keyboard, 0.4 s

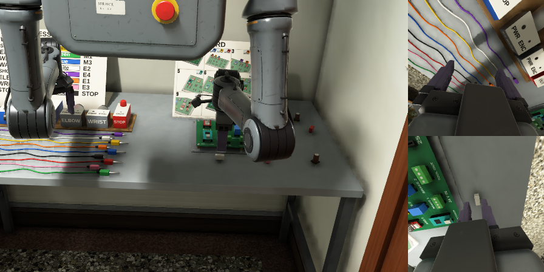R 90 639 1150, 0 100 0, -2 0 -100, 26. L -441 594 1220, 0 100 0, 76 0 65, 94. Base. Camera 696, 3 47 88, 100 -5 0

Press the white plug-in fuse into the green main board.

R> a2 f14 s2
